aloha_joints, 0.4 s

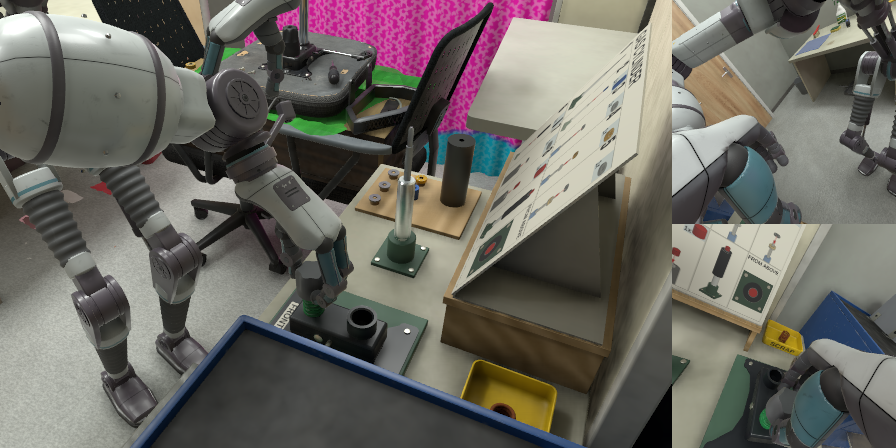R joints 127 29 -118 115 -133 67 -78, 696 2 116, -1 2 -100, 100 -1 -1, 36, tips 21 29 153, 30 87 154, 6 84 153. L joints 125 63 -94 133 119 -62 -46, 451 119 278, 0 0 -100, 32 95 0, 57, tips 21 -19 153, 30 -97 155, 6 -97 154. Torso joints 425. Base. Camera 1087 -371 637, -53 58 -62, 74 67 -1
[2.185, 1.106, -1.646, 2.319, 2.081, -1.075, -0.805, 0.48, 0.021, -0.019, 0.153, 0.030, -0.097, 0.155, 0.006, -0.097, 0.154, 2.216, 0.507, -2.061, 1.999, -2.323, 1.163, -1.357, 0.30, 0.021, 0.029, 0.153, 0.030, 0.087, 0.154, 0.006, 0.084, 0.153, 0.425, 0.000, 0.000, 0.000]

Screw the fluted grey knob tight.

[2.182, 1.104, -1.649, 2.318, 2.078, -1.072, -0.806, 0.48, 0.021, -0.019, 0.153, 0.030, -0.097, 0.154, 0.006, -0.097, 0.154, 2.118, 0.324, -1.936, 1.810, -2.020, 1.702, -0.700, 0.18, 0.024, 0.061, 0.144, 0.029, 0.065, 0.148, 0.006, 0.076, 0.151, 0.427, 0.000, 0.000, 0.000]
